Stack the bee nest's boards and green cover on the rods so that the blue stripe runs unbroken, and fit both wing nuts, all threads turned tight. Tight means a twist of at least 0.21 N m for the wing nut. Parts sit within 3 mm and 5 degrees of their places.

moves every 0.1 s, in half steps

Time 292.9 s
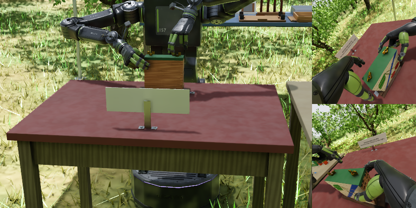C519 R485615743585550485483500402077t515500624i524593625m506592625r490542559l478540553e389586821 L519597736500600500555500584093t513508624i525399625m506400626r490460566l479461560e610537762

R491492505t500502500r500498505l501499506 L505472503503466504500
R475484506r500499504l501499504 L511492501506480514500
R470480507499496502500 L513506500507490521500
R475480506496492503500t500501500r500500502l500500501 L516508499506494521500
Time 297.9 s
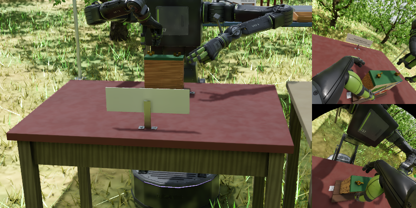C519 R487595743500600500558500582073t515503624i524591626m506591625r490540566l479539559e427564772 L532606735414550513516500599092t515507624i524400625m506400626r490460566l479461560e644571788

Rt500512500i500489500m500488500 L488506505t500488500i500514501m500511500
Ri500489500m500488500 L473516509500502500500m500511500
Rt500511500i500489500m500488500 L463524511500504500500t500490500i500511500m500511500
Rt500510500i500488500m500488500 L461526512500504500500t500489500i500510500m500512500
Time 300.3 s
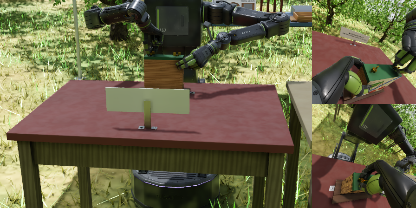C519 R488602744500600500559500581013t515533624i523561625m506561625r490540567l479539559e426568772 L521614738415550517519500598049t515485624i525421626m507421625r490458556l478458551e638579779

hold
hold
R500498504500528500500
R498498508500560500500m500499500e449496531
R498498508498588499500
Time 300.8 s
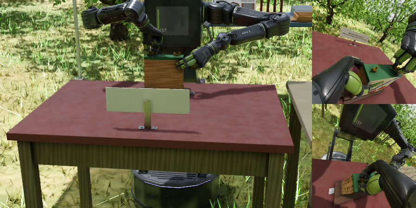C519 R488602744499600500575500566014t515533625i523561625m506561625r490540567l479539559e421568775 L521615738415550517519500598049t516485624i525421626m507421625r490457556l478458550e638579779

R501498507498604499500
R503498504501610498500e430484561
R502498501501610498500
R502498501498600499500t501502499e458460550
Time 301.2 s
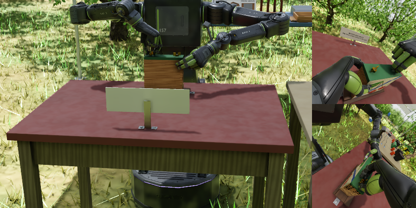C519 R488602744499600501600501491015t514532625i523561625m506562626r490540567l479539559e406564788 L521615738415550517519500598049t516485624i525421626m507421625r490457556l478458550e638579779

R502498501498590499500
R502498501501586498500m500498499
R502498501501584498500
R502498501500584500500t501503499r500500499e514454498
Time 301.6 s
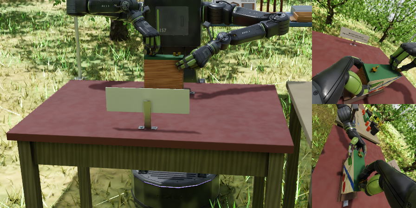C519 R489602744500600500573500432015t514532624i523561625m507562625r490540567l479539559e403556794 L521615738415550517519500598049t516485624i525421626m507421625r490457556l478458550e638579779

R502498501500586500500t501507498i500498499m500496498r500500498l500500499
R500498500500590500500t502512497i499495499m499494498r500500497l501500497e543454472
R501498498500596500500t502516495i499494498m499492497r500500497
R502498496500604500500t502515495m499492497r500500497l501501497
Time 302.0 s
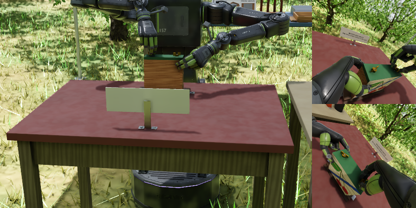C519 R489602744500600501514501401008t515535624i523557624m506561625r490540564l479539557e411546788 L521615738415550517519500598049t516485624i525421626m507421625r490457556l478458550e638579779

R500498496500612500500t501512496r500500497l501500497e595458442
R499498497499616502500t500509497r500500497l500500498
R498498499499614502500t500508498i500500501m500494498r500500497l500500498e605464458
R497498501502594501500t500507498i500501501m500495499r500500497l500500498e590450484
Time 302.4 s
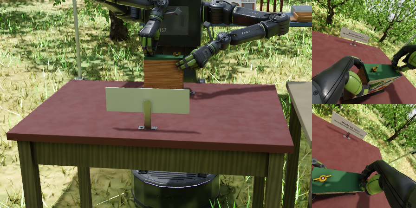C519 R489602743500600500436500424008t515536623i523556623m506561625r490540560l479539554e432538777 L521615738415550517519500598049t516485624i525420626m507421625r490457556l478458550e638579779

R496496503502568501500t500505499i500502501m500496499l500501498e568454498
R496492503500514500500t500503499i501503500m500497499r500501498
R498488504500458500500t499501500i501503501m500498499r499502500l500501500
R500482504502418501500t499501500l500501501 Lt501465490i497522495
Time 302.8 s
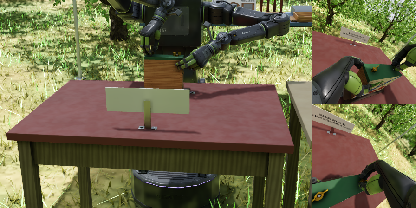C519 R489601743500600500426500433010t515535624i523559624m506561625r490541558l479540552e437532778 L521615738415550517519500598049t516485624i525421626m507421625r490457556l478458550e638579779

R502476505503396499500r500501502l500500502
R499478506501388498500t500497500i500501500m500501500r500499508l500498507
R498482508498388499500
R499488506498392499500e411546550
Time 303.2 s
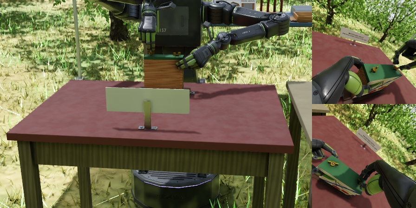C519 R489597744499600500498500400011t514534624i524560625m506560625r490540565l478539558e416538788 L521615738415550517519500598049t515485624i524421625m507421625r490457556l478458550e638579779

R498494504501400498500e430546544
R498498504501408498500
R498500504501414498500
R498498504501416498500
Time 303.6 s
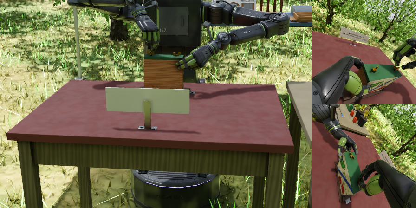C519 R489597744499600501564501423013t514533624i524560625m506560625r490540566l478539560e405548795 L521615738415550517519500598049t515485624i524421625m507421625r490457556l478458550e638579779

R498496504499412497500e489570486
R498496504498410499500e507598463
R495500502500406500500e525590452
R495500502500396500500
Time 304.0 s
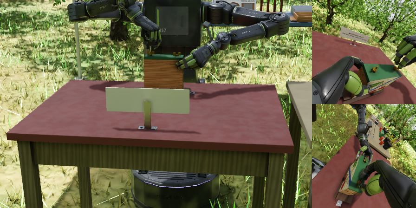C519 R488597744500600501598500481013t514533624i524560625m506560625r490540566l478539560e406565788 L521615738415550517519500598049t515485624i524421625m507421625r490457556l478458550e638579779

R496498503498392499500
R496498503498388499500e568508442
R497504501500394500500
R498518499499412502500e567500455
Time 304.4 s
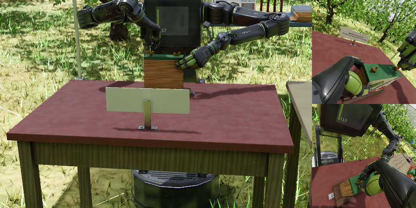C519 R487597744501600501581499558013t514533624i524560625m506560625r490540566l478539560e419569776 L521615738415550517519500598049t515485624i524421625m507421625r490457556l478458550e638579779

R500526500499448502500
R499522502499506502500
R497516505499556502500
R497504505497590501500
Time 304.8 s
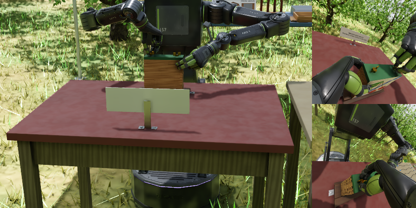C519 R488602744500600501580500560013t514532624i524560625m506561625r490540566l478539560e419571776 L521615738415550517519500598049t515485624i524421625m507421625r490457556l478458550e638579779

R500500504500606500500
R502498501500612500500m500499500
R502500501500610500500t501502501
R504500502498600499500
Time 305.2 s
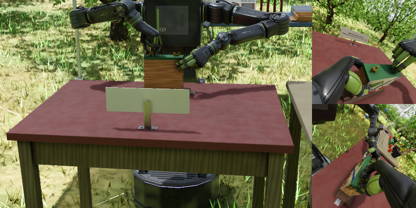C519 R488602745499600501599501484015t514532624i524560625m506562625r490540566l478539560e406569788 L521615738415550517519500598049t515485624i524421625m506421625r490457556l478458550e638579779

R504498502498594499500m500498500
R502498501500590500500t502502500e490462515 Lt500465491
R503500499501590498500
R503500499500592500500t502503499m500497499e518456486
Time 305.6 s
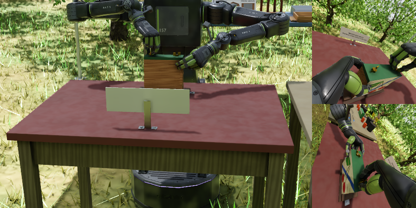C519 R489602744500600501566501425014t515532625i524560625m506562626r490540566l478539560e403562792 L521615738415550517519500598049t515485624i524421625m506421625r490457556l478458550e638579779

R501500498500594500500
R501498498500598500500
R501498498500606500500
R501500498500612500500e591462437
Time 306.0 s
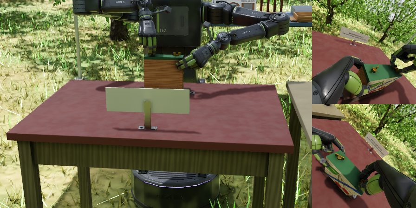C519 R489602744501600501498501400014t515532625i524560625m507561625r490540566l478539560e414554783 L521615738415550517519500598049t515485624i524421625m506421625r490457556l478458550e638579779

R501498498499614502500t502504499e603438448
R500498500501614503500e612406470
R497498501501598503500e601402494
R497496501499578502500t502503499e580430501
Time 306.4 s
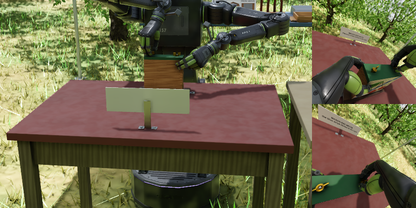C519 R489602743500600500426500433013t515533624i524560625m507561625r490540566l478539560e435537776 L521615738415550517519500598049t515485624i524421625m506421625r490457556l478458550e638579779

R497496501500548500500m499498499
hold
hold
hold
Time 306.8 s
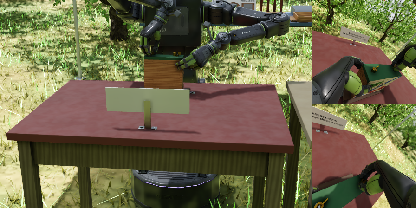C519 R489602743500600500414500450013t515533624i524560625m506561625r490540566l478539560e441533776 L521615738415550517519500598049t515485624i524421625m506421625r490457556l478458550e638579779

hold
R498494504500474500500m500499499
R496488505500442500500e458492522
R497480505500416500500e431494536
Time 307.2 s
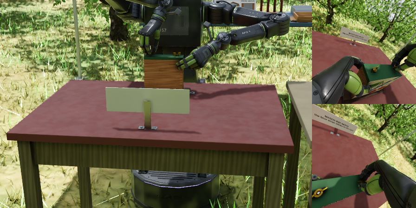C519 R489601743500600500432500427011t517534624i524560625m506560624r490540566l478539560e436533778 L521615738415550517519500598049t515485624i524421625m506421625r490457556l478458550e638579779

R499478506500398500500m501500500e412506544
R499480506500390500500t499500500m501501501e398522550
R499482506500388500500t498498501e399538553
R499490506501396498500e414546549
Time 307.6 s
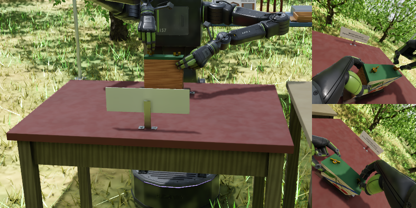C519 R489597744499600500507500400012t515534624i524560625m507561625r490540566l478539560e416537789 L521614738415550517519500598049t515485624i524421625m506422625r490457556l478458550e638579779

R499494506501402498500
R497498505501408498500
R498498504501414498500
R500498504500416500500
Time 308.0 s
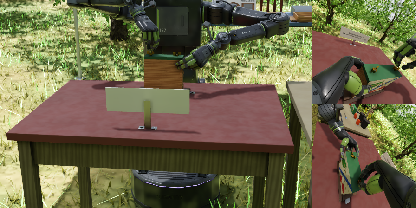C519 R488597745500600501568501427012t515533625i524560625m507561625r490540566l478539560e404547795 L521614738415550517519500598049t515485624i524421625m506422625r490457556l478458550e638579779

R500498504498414499500e489568486
R498498504499410497500e503598466
R495498502500406500500e523592453
R495498502500400500500
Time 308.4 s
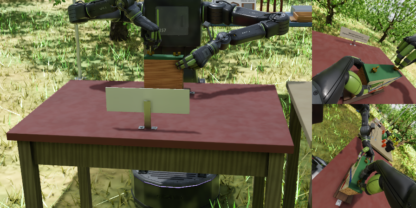C519 R488597745500600501599501487012t515533625i524560625m507561625r490540566l478539560e405565789 L520615738415550517519500598049t515485624i524421625m506422625r490457556l478458550e638579779

R498498504498394499500
R498500504498390499500
R497504501500394500500e575504441
R498518499499412502500
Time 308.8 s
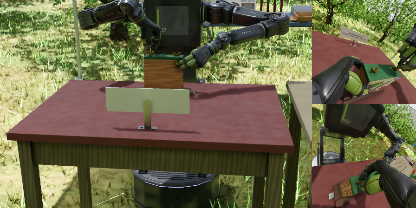C519 R488598745501600501579499561012t515533625i524560625m507561625r490540566l478539560e418569777 L521614738415550517519500598049t515485624i524421625m506422625r490457556l478458550e638579779

R497526501497450501500
R498522504499506502500
R498512504499556502500
R500506504500590500500
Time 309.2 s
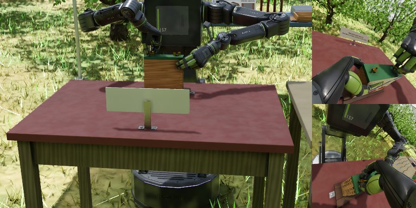C519 R488602745499600500587500549013t515533625i524560625m507561625r490540566l478539560e418572777 L521614738415550517519500598049t515485624i524421625m506422625r490457556l478458550e638579779

R501502503500606500500
R502498501500608500500
R502498501498604499500t501501499
R502498501498598499500m499499499
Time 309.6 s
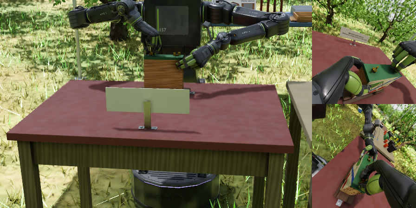C519 R488602745499600500596501472014t514532624i524560625m507562626r490540566l478539560e405570788 L521615738415550517519500598049t515485624i524421625m506422625r490457556l478458550e638579779

R502500501501594498500m499498499
R500500500501592498500e491466513
R500498500500590500500t501501500e504454500
R500498500500592500500
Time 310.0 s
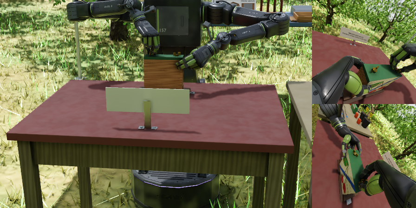C519 R489602745500600500557500418014t515532624i524560625m506562625r490540566l478539560e403563792 L521614738415550517519500598049t515485624i524421625m506422625r490457556l478458550e638579779

R499500497500596500500t501501500
R500500496500602500500m500497500e556464449
R499500497500608500500
R498498499500612500500e591456442
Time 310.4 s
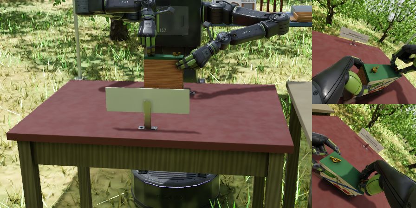C519 R489602744500600500482500402014t515532624i524560625m506561626r490540566l478539560e415555782 L520615738415550517519500598049t515485624i524421625m506422625r490457556l478458550e638579779

R498498499500614500500t501502500e601422458
R498500499502610501500e607392481
R496498500499592502500t501503500e595402497
R497496501499566502500e570428507
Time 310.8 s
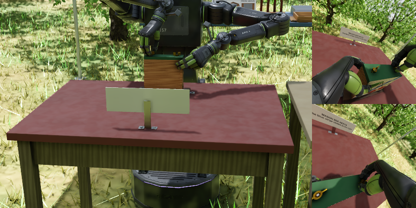C519 R488602743499600500420500440014t515531625i524560625m506560626r490540566l478539560e436536776 L521614738415550517519500598049t515485624i524421625m506422625r490457556l478458550e638579779

R497494501500512500500t501504499
R499490502501458498500m499499499e472484522
R498482504501420498500t501504499e433498532
R499476506500398500500m500500499e406520537
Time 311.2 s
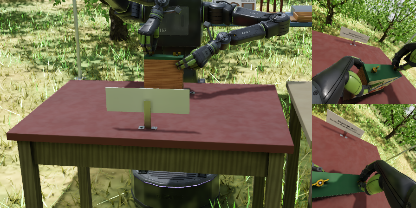C519 R488600743500600501447501415011t516534624i524560625m505559625r490540566l478539560e432531781 L521615738415550517519500598049t515485624i524421625m506422625r490457556l478458550e638579779

R501478507498390499500m501501500e397536543
R499484506499388497500t499499500e399544551
R499490506501396498500t499498500e414546549 Lt502465490i498521496
R500494504500402500500e429548541
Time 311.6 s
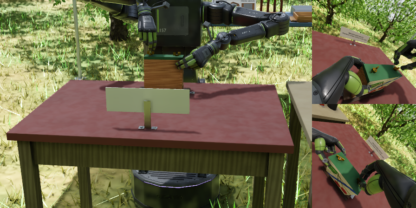C519 R489597744499600501525501403011t515534624i524560625m507560625r490540566l478539560e412539791 L521615738415550517519500598049t515485624i525421625m506422625r490457556l478458550e638579779

R500496504498406499500
R498498504499414497500
R498498504501416498500
R500496504501414498500e489566486
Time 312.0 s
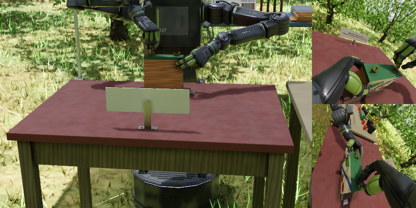C519 R489597745500600500579501439012t515533624i524560625m507560625r490540566l478539560e403550795 L521615738415550517519500598049t515485624i525421625m507422625r490457556l478458550e638579779

R498496504498412499500e502592468
R496500505500406500500e523594453
R496500503500398500500
R496498503498392499500
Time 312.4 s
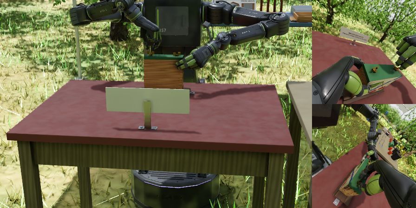C519 R488597745500600500600500507012t515533624i524560625m507560625r490540566l478539560e407567786 L520615738415550517519500598049t515485624i525421625m507422625r490457556l478458550e638579779

R496498503498390499500e567508441
R497504501500394500500e572496444
R498516499499412502500
R499526502499450502500
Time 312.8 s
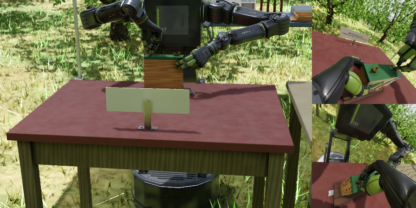C519 R488599745500600501571499570012t515533624i524560625m507560625r490540566l478539560e421569775 L521615738415550517519500598049t515485624i525421625m507422625r490457556l478458550e638579779

R499524502499506502500
R498514504499556502500
R498504504499590502500
R500500504500606500500
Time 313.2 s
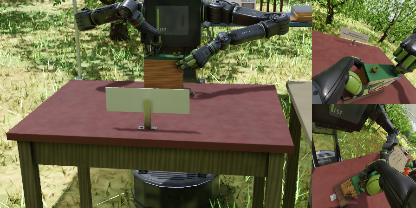C519 R488602745499600501595501531014t514532624i524560625m507562625r490540566l478539560e415571780 L521615738415550517519500598049t515485624i525421625m507422625r490457556l478458550e638579779

R503500504498610499500
R502500501498606499500m499499500e447474554
R502500501498600499500
R502498501501592498500m499498500
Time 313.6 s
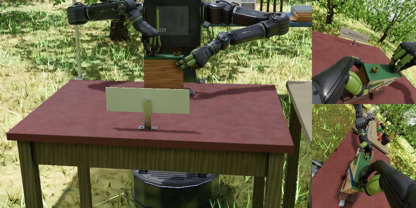C519 R488602745499600500589501455014t514532624i524560625m506562626r490540566l478539560e403566791 L521615738415550517519500598049t515485624i525421625m507422625r490457556l478458550e638579779

R500498500501588498500t501501501
R499500497500588500500e504462500
R501500498500588500500
R500500500500592500500t501501500m500498499e537460469
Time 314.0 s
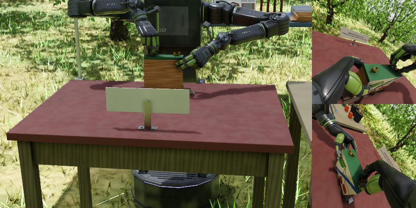C519 R489602744500600501543501410014t515532625i524560625m506562626r490540566l478539560e404559791 L521615738415550517519500598049t515485624i525421625m507422625r490457556l478458550e638579779

R498500499500596500500m500498499
R499498497500604500500
R499498497500610500500t500502499m500498499
R499498497500612500500e600442451
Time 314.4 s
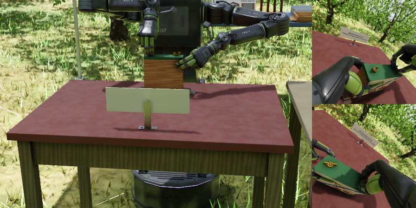C519 R489602743501600501466501406014t515532625i524560625m506561625r490540566l478539560e419551780 L521615738415550517519500598049t515485624i525421625m507422625r490457556l478458550e638579779

R498500499499612502500e608400475
R497498501499598502500e603398495
R496496503500578500500t501503499e577430502 Lt502465490i496522495
R496498500500546500500m501498500
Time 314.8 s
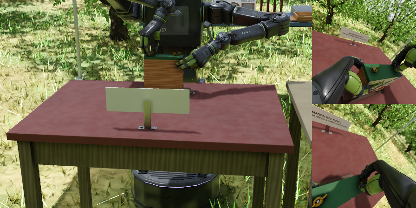C519 R488602743500600500415500447014t515531625i524560625m506561625r490540566l478539560e439533777 L521615738415550517519500598049t515485624i525421625m506422625r490457556l478458550e638579779

R496498500500518500500
Rt501504499
hold
R499498502500498500500
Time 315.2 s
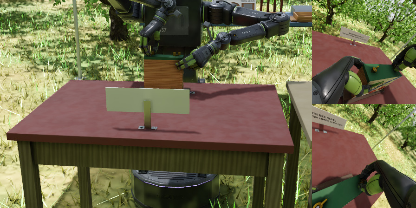C519 R488602743500600500413500450014t515531625i524560625m507560625r490540566l478539560e441532776 L521615738415550517519500598049t515485624i524421625m506422625r490457556l478458550e638579779

R501494503500476500500t501505498m499499499
R500490504500448500500
R497482505501420498500t501505499e435494533
R499478506501398498500e411502546
